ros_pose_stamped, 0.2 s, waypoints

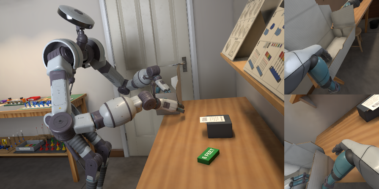R 694 -113 79, -6 94 -35, 94 -7 -35, 119, tips 21 -14 152, 30 130 153, 6 130 154. L 604 159 28, -8 -3 -100, -82 57 5, 99, tips 21 2 153, 30 -118 155, 6 -118 155. Base. Camera 871 -1488 495, -24 94 -23, 97 22 -13
right_pose: {position: {x: 0.6939, y: -0.1128, z: 0.0789}, orientation: {x: -0.664, y: -0.482, z: -0.306, w: 0.483}}
right_gripper: {position: 0.1190}
right_thumb: {thumb_x: 0.0213, thumb_y: -0.0137, thumb_z: 0.1519}
right_index: {index_x: 0.0304, index_y: 0.1297, index_z: 0.1533}
right_middle: {middle_x: 0.0056, middle_y: 0.1297, middle_z: 0.1544}
left_pose: {position: {x: 0.6040, y: 0.1587, z: 0.0276}, orientation: {x: 0.465, y: -0.884, z: -0.007, w: 0.042}}
left_gripper: {position: 0.0988}
left_thumb: {thumb_x: 0.0209, thumb_y: 0.0015, thumb_z: 0.1529}
left_index: {index_x: 0.0301, index_y: -0.1176, index_z: 0.1545}
left_middle: {middle_x: 0.0058, middle_y: -0.1177, middle_z: 0.1547}
base: {forward: 0.0000, left: 0.0000, turn_left: 0.000}

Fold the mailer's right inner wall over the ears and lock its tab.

right_pose: {position: {x: 0.6921, y: -0.0850, z: 0.0838}, orientation: {x: -0.698, y: -0.464, z: -0.297, w: 0.458}}
right_thumb: {thumb_x: 0.0222, thumb_y: -0.0133, thumb_z: 0.1521}
right_index: {index_x: 0.0301, index_y: 0.1293, index_z: 0.1534}
right_middle: {middle_x: 0.0056, middle_y: 0.1299, middle_z: 0.1544}
left_pose: {position: {x: 0.6030, y: 0.1601, z: 0.0135}, orientation: {x: 0.465, y: -0.883, z: -0.027, w: 0.065}}
left_gripper: {position: 0.1042}
left_thumb: {thumb_x: 0.0210, thumb_y: 0.0012, thumb_z: 0.1529}
left_index: {index_x: 0.0301, index_y: -0.1175, index_z: 0.1545}
left_middle: {middle_x: 0.0049, middle_y: -0.1283, middle_z: 0.1562}
base: {forward: 0.0001, left: 0.0000, turn_left: 0.000}
